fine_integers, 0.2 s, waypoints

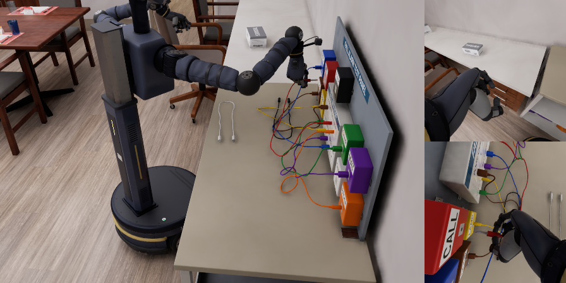R 528 -539 175, 62 3 -79, -72 -38 -58, 1, tips 16 34 106, 22 55 108, 6 45 63, -11 43 56, -22 42 51. L 437 250 225, 4 -50 -87, -100 -7 0, 13, tips 17 -27 107, 17 -67 107, 6 -43 74, -10 -40 66, -21 -39 59. Base. Camera -724 -1508 941, 49 66 -57, 78 -62 -4
52835,-53928,17527,-22084,14679,-7390,63,1600,3430,10634,2168,5521,10784,632,4465,6302,-1053,4311,5559,-2207,4163,5070,43678,25050,22450,20053,-18610,5371,1332,1695,-2678,10662,1744,-6717,10741,572,-4303,7365,-964,-3988,6563,-2088,-3880,5939,0,0,0

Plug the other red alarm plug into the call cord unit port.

54372,-55453,17653,-22250,14552,-7301,62,2000,4630,10034,2072,4305,10017,634,4470,6298,-1077,4345,5534,-2164,4159,5070,43683,25053,22448,20053,-18610,5371,1223,1681,-2673,10662,1739,-6726,10745,665,-4238,7309,-969,-3984,6561,-2133,-3814,5874,-1,0,-9
